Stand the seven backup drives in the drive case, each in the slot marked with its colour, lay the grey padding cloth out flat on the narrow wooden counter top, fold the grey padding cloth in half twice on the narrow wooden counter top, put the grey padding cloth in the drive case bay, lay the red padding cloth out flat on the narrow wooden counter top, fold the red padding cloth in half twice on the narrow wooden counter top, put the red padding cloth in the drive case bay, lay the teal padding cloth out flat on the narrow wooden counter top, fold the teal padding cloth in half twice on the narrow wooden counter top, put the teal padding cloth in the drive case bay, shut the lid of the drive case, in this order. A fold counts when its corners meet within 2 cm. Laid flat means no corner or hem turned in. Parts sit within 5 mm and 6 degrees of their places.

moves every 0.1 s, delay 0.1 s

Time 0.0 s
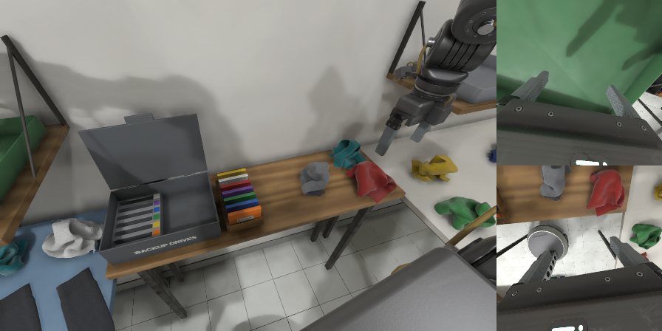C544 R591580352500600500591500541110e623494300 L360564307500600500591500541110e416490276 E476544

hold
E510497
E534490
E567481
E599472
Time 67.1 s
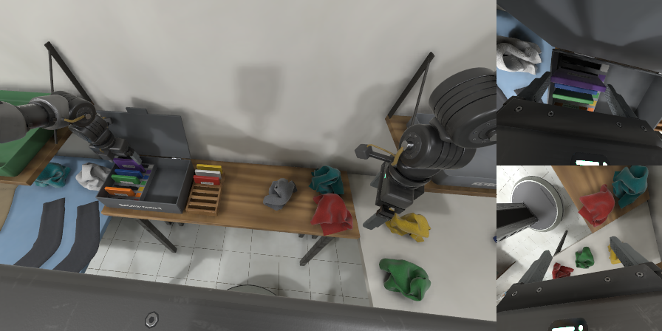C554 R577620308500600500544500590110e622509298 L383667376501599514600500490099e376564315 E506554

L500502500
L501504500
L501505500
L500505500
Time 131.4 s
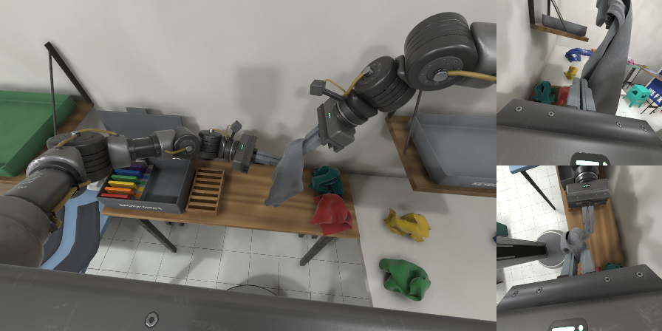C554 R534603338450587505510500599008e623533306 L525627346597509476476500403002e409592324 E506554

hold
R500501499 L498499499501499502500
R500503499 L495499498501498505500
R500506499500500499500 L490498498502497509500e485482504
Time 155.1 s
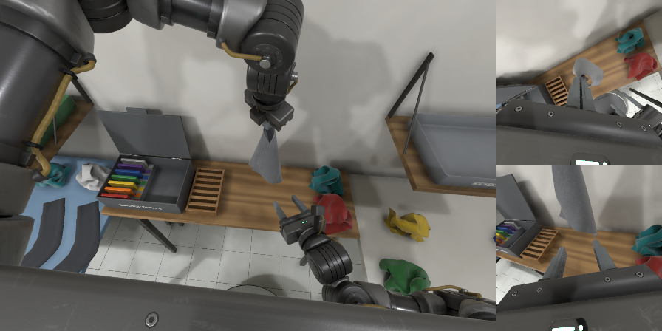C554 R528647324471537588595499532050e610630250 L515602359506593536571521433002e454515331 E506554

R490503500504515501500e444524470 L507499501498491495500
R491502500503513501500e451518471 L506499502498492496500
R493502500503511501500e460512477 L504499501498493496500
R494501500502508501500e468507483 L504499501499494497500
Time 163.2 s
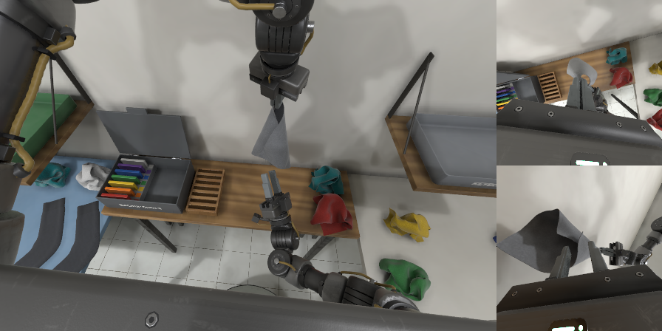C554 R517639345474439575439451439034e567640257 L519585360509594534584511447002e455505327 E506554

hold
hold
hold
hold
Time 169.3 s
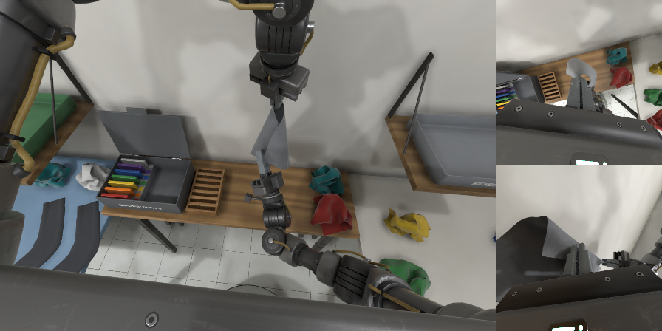C554 R510628358474439575439450439002e565636267 L519585360509594534584511447002e455505327 E506554

hold
hold
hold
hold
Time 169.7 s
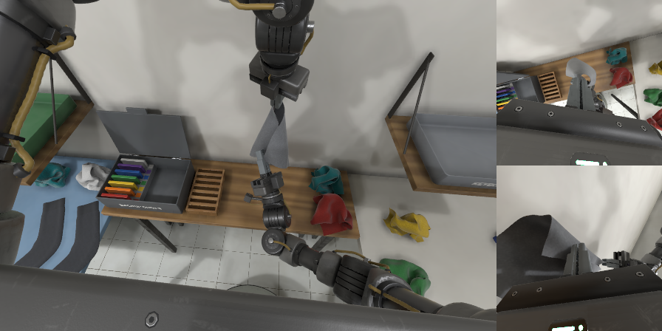C554 R510628358474439575439450439002e565636267 L519585360509594534584511447002e455505327 E506554

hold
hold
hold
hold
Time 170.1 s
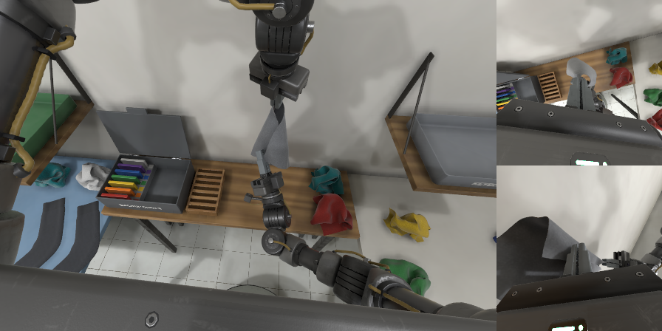C554 R510628358474439575439450439002e565636267 L519585360509594534584511447002e455505327 E506554

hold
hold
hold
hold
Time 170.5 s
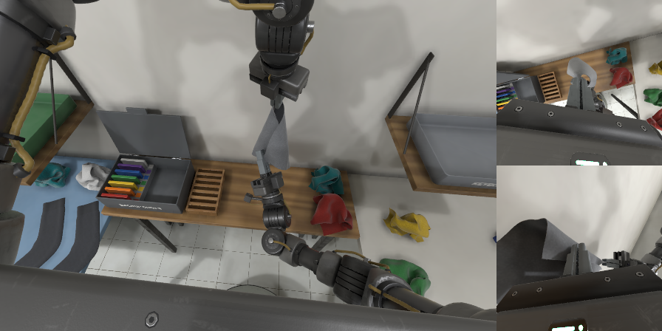C554 R510628358474439575439450439002e565636267 L519585360509594534584511447002e455505327 E506554

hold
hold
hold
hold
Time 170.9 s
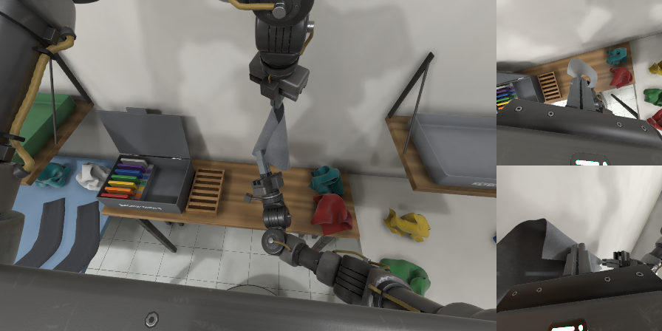C554 R510628358474439575439450439002e565636267 L519585360509594534584511447002e455505327 E506554

R500500499499499501500 L499500499
R501500499498498503500 L499500499500501500500
R501500498496497505500 L499500499
R502499497495496507500 L499501499500501500500
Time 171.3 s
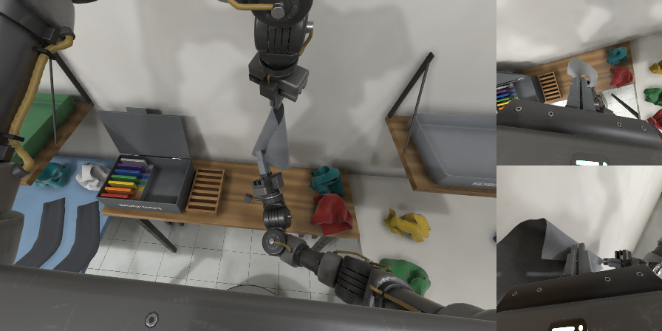C554 R510628358475440576441448439002e566636267 L518585359509594534584511447002e454505327 E506554

R502500496493495509500 L498501499500502500500
R503500496492494511500 L497501499500503501500
R504500495491493513500 L497502498500503501500
R504499495491492513500 L497502498501503500500
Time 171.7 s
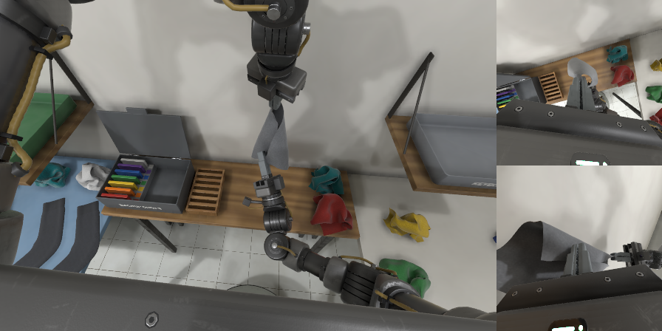C554 R511628357477444580454434441002e569637264 L518586359509594533582512444002e453505327 E506554

R504500495490492513500 L497502498501502500500
R503500495490492513500 L497502498500502500500
R503499495490493514500 L497502499500503500500
R503499495490493514500 L497502499500503500500
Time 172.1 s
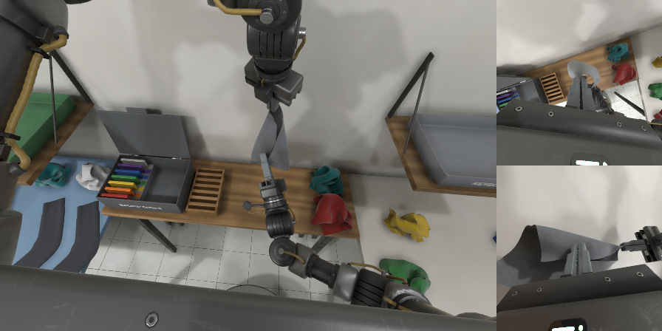C554 R513628354478453585477418448002e575639259 L516587358511594534580512441002e451506328 E506554

R503500495490492513500 L497502498500503501500
R503500494491492513500 L497502498500503501500
R503500494491492513500 L497502498500503500500
R503500494491493513500 L497502498500503500500
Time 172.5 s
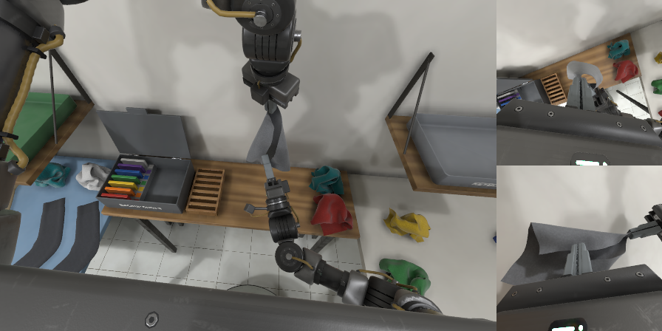C554 R514628352477459588496410457002e579639256 L515588358511594533577513438002e450506328 E506554

R502500495490493513500 L497502498501503500500
R502500495490493514500e512499495 L497502499501503500500
R502500494490492514500 L497502499500503500500
R503499494490492513500 L497502498500503501500
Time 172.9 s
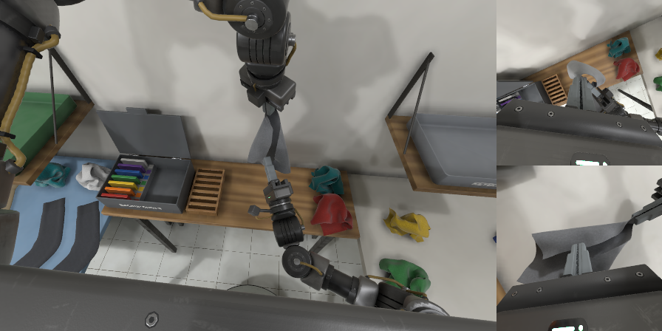C554 R515628350475467591517406471002e583639253 L514589357512593534574514435002e448506329 E506554

R503500495490492513500 L497502498
R502500495491492513500 L497501498500503500500
R502500494491492513500 L497501498500503500500
R502499494490493513500 L497502499500503500500
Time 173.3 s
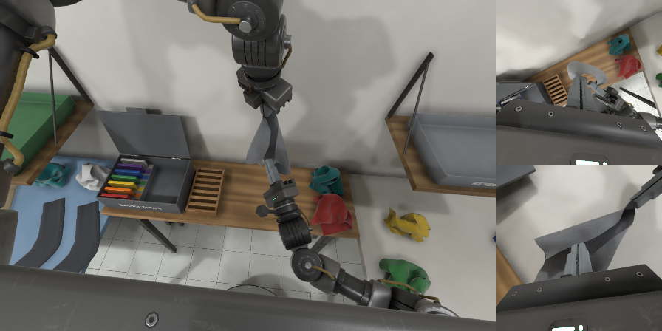C554 R516628348469475592540409489002e589638250 L512589357513593533571514431002e445507329 E506554

R502499494490493513500 L497502499501503500500
R502500494490492514500 L497502499501503500500
R502500494490492514500 L497502498500503500500
R502499494490492513500 L497502498500503501500
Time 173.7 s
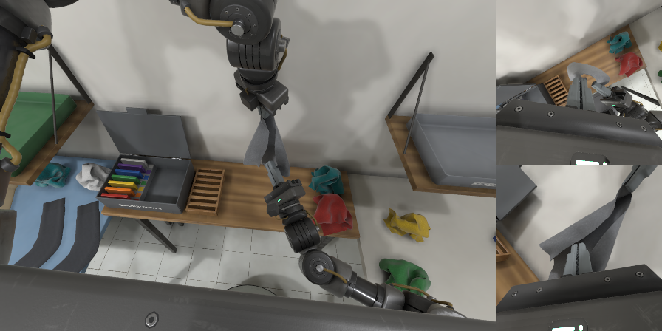C554 R517628346464481591555416505002e593638249 L511590356514593534569515429002e444507329 E506554

R502499494491492513500 L497502498500503501500
R502499494491492513500 L497502498500503500500
R502500494490493513500 L497502498500503500500
R502499494490493513500 L497501499501503500500
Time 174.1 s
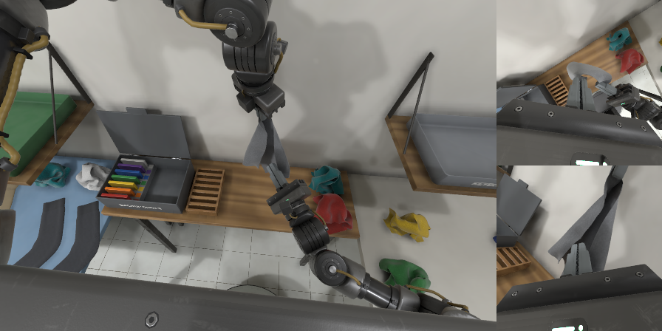C554 R518627343457486589568430522002e599636247 L510591355515593533566515426002e442508330 E506554

R501499493490492513500 L497502499501503501500
R502499493490492514500 L497502498500503501500
R503499494490492513500 L497502498500503500500
R503499494490493512500 L496503497500504500500
